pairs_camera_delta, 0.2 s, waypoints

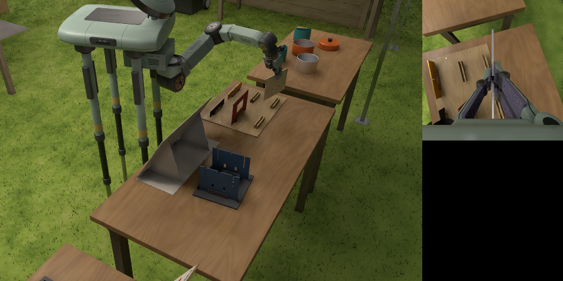R 345 -341 2065, 33 49 81, 70 44 -56, 3. Base. Camera 1183, 3 -80 -60

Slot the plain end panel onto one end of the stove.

position x=-17 y=+21 z=-49 rotation rx=-0.4 ry=+10.4 rz=+7.8 grip=-3 | base forward=+0 left=+0 turn_left=+0.0
